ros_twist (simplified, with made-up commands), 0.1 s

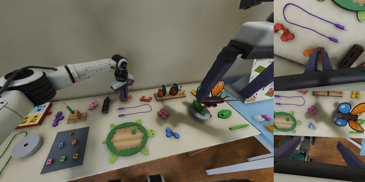R 309 -270 310, 0 0 -100, 0 -100 0, 128. L 557 39 39, 0 0 -100, -61 79 0, 13. Base. Camera 152 -7 499, 71 -6 -70, -8 -100 0

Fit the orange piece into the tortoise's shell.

right_twist: {linear: {x: 0.000, y: 0.000, z: 0.000}, angular: {x: 0.00, y: 0.00, z: 0.00}}
right_gripper: {position: 0.128}
left_twist: {linear: {x: -0.063, y: -0.018, z: 0.103}, angular: {x: 0.00, y: 0.03, z: 1.04}}
left_gripper: {position: 0.000}
cmd_vel: {linear: {x: 0.000, y: 0.000}, angular: {z: 0.00}}
